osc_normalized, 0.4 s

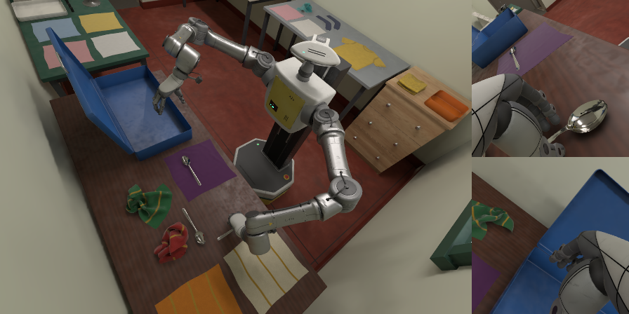R 649 -217 1044, 0 0 -100, 100 0 0, 104, tips 9 -10 133, 25 112 135, 7 113 135, -11 113 131. L 645 358 804, 0 0 -100, 6 100 0, 26, tips 15 -30 135, 26 -71 136, 7 -72 136, -11 -44 71. Base. Camera 905 474 1776, -40 -36 -84, -81 58 14

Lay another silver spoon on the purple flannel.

[0.000, 0.000, 0.000, 0.000, 0.000, 0.000, -1.00, 0.000, 0.000, 0.000, 0.000, 0.000, 0.000, 0.000, 0.000, 0.000, 0.000, 0.000, 0.000, -0.002, -0.002, -0.008, 0.000, 0.000, 0.000, 0.61, 0.000, -0.023, 0.000, 0.000, 0.022, 0.000, 0.000, 0.022, 0.000, 0.000, 0.000, 0.000, 0.000, 0.000, 0.000]
